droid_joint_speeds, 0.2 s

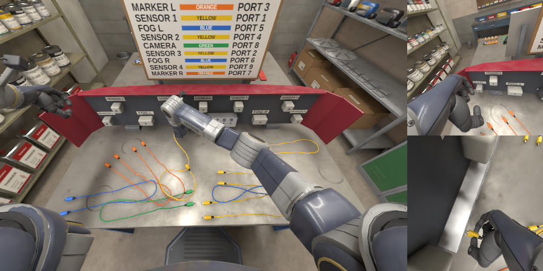R joints -19 65 -56 44 38 -81 160, 590 154 871, 36 63 -69, -4 -73 -68, 3, tips 18 34 106, 20 58 108, 6 46 62, -11 43 55, -22 42 51. L joints 86 76 -56 97 -107 83 -140, 473 445 1105, 19 -33 -93, -86 -51 0, 15, tips 17 -26 106, 17 -68 107, 6 -43 74, -10 -40 66, -22 -39 59. Torso joints 579. Base. Head 0 52. Camera 108 2 1433, 61 0 -79, 0 -100 0

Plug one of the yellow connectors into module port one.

[-0.09, 0.09, 0.05, -0.26, 0.04, 0.09, -0.11, 1.00, -0.001, 0.010, -0.005, 0.000, -0.012, -0.012, 0.000, 0.000, 0.005, 0.000, 0.000, 0.000, 0.000, 0.000, 0.000, -0.01, 0.00, -0.01, -0.02, -0.01, -0.01, 0.00, 0.84, 0.000, 0.000, 0.000, 0.000, 0.000, 0.000, 0.000, 0.000, 0.000, 0.000, 0.000, 0.000, 0.000, 0.000, 0.000, 0.000, 0.000, 0.000, 0.00, 0.00, 0.00]
